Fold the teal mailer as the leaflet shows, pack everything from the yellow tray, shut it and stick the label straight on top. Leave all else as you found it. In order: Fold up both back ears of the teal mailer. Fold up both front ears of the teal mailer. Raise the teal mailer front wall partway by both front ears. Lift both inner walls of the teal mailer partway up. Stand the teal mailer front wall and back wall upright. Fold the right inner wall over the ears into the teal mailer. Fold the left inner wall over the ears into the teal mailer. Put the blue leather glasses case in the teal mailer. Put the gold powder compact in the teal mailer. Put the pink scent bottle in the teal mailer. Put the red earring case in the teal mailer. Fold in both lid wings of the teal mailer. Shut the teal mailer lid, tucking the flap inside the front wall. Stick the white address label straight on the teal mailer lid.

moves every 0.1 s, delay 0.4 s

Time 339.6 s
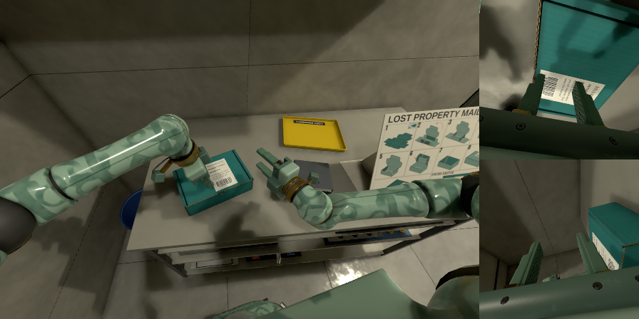C552 R513609338445510583505600492049e609575284 L471620328525596512457500590050e406569273 E483550

L469482490
L485491495
hold
hold
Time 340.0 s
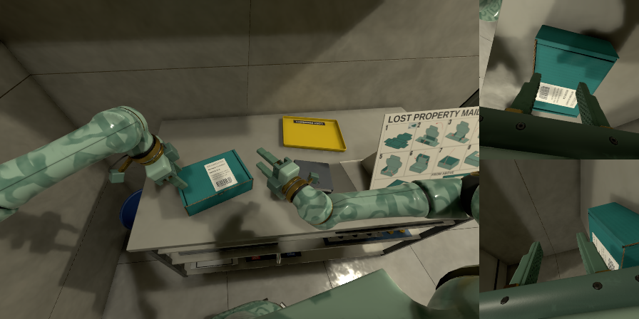C552 R513609338445510583505600492049e609575284 L456611323527596513458500591051e390564265 E483550

L500500499
hold
hold
hold
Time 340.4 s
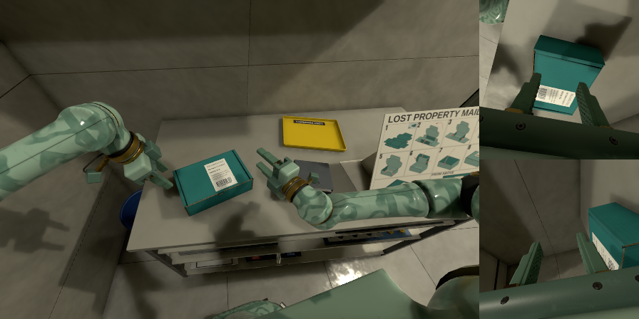C552 R513609338445510583505600492049e609575284 L448607320528595513458500591051e383561260 E483550

hold
hold
hold
hold
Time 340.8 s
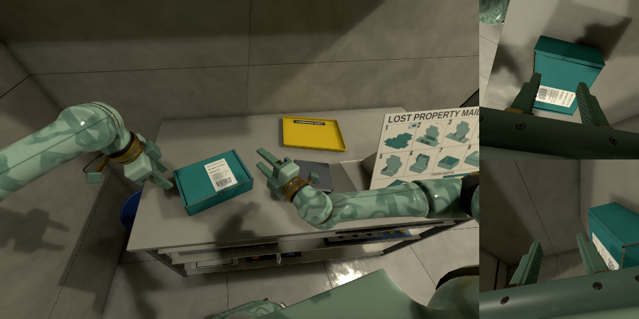C552 R513609338445510583505600492049e609575284 L448607320528595513458500591051e383561260 E483550

hold
hold
hold
hold
